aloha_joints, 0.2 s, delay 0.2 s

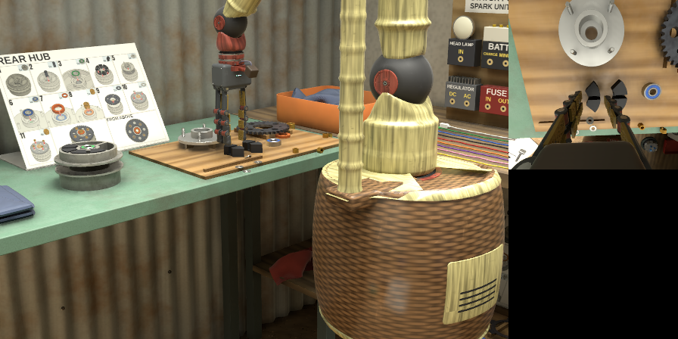R joints -14 1 34 104 0 41 8, 488 117 903, -1 0 -100, 11 -99 0, 47. Torso joints 153. Base. Camera -975 1071 1306, 79 -55 -27, -57 -82 -1
[-0.246, 0.013, 0.600, 1.809, 0.009, 0.723, 0.133, 0.35, 0.153, 0.000, 0.000, 0.000]

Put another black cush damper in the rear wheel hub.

[-0.250, 0.031, 0.611, 1.803, 0.002, 0.699, 0.115, 0.35, 0.153, 0.000, 0.000, 0.000]
